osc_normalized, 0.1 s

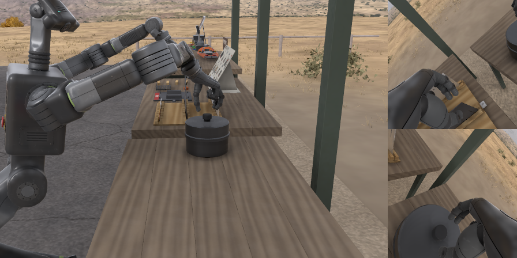R 601 -129 173, 1 -2 -100, 100 0 1, 54, tips 15 12 125, 24 80 126, 5 81 126, -10 41 59, -22 41 54. L 639 219 251, 0 0 -100, -87 50 0, 27, tips 15 -25 124, 24 -68 125, 6 -68 126, -10 -40 66, -21 -39 60. Camera -15 -1311 511, 41 86 -30, 90 -43 -1

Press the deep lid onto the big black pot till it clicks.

[-0.054, -0.097, 0.081, 0.000, 0.000, 0.000, -0.57, 0.000, 0.000, 0.000, 0.000, 0.000, 0.000, 0.000, 0.000, 0.000, 0.000, 0.000, 0.000, 0.000, 0.000, 0.000, 0.000, 0.000, 0.000, 0.000, 0.000, 0.000, 0.43, 0.000, 0.000, 0.000, 0.000, 0.000, 0.000, 0.000, 0.000, 0.000, 0.000, 0.000, 0.000, 0.000, 0.000, 0.000]
